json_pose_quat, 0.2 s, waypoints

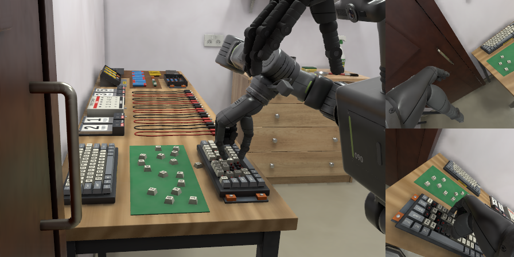R 430 -60 64, -5 0 -100, 100 -5 -5, 11, tips 15 28 125, 15 65 126, 6 43 74, -10 41 66, -21 39 60. L 461 300 320, 0 0 -100, -100 0 0, 96, tips 15 12 123, 21 -106 124, 4 -106 125, -13 -107 122, -28 -104 102. Base. Camera 678 793 387, -17 -94 -29, -99 16 4
{"right": {"position": [0.430, -0.060, 0.064], "rotation": [0.019, -0.725, -0.688, 0.017], "gripper": 0.011, "thumb": [0.015, 0.028, 0.125], "index": [0.015, 0.065, 0.126], "middle": [0.006, 0.043, 0.074], "ring": [-0.010, 0.041, 0.066], "little": [-0.021, 0.039, 0.060]}, "left": {"position": [0.461, 0.300, 0.320], "rotation": [0.001, 0.707, -0.707, 0.000], "gripper": 0.096, "thumb": [0.015, 0.012, 0.123], "index": [0.021, -0.106, 0.124], "middle": [0.004, -0.106, 0.125], "ring": [-0.013, -0.107, 0.122], "little": [-0.028, -0.104, 0.102]}, "base": [0.000, 0.000, 0.000]}

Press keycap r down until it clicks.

{"right": {"position": [0.430, -0.061, 0.037], "rotation": [0.036, -0.724, -0.688, 0.035], "ring": [-0.010, 0.041, 0.067]}, "left": {"position": [0.462, 0.299, 0.320], "rotation": [0.001, 0.707, -0.707, -0.001]}}
